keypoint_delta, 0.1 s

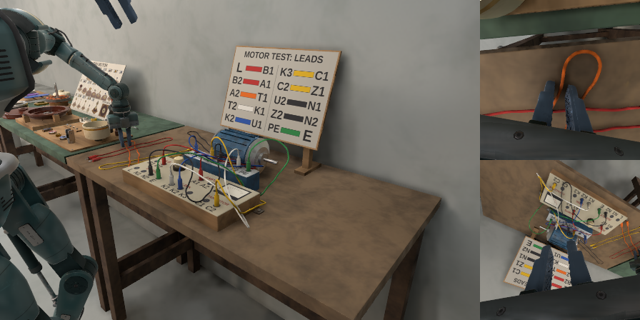R -204 -12 643, 31 87 38, -95 31 8, 20. L -461 444 1299, 1 100 0, 86 -1 50, 16. Base. Camera 456, 0 37 93, 100 0 0

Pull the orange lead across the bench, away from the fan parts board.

R501500502500500499499500499 L500505501496500496504500501 B500500500
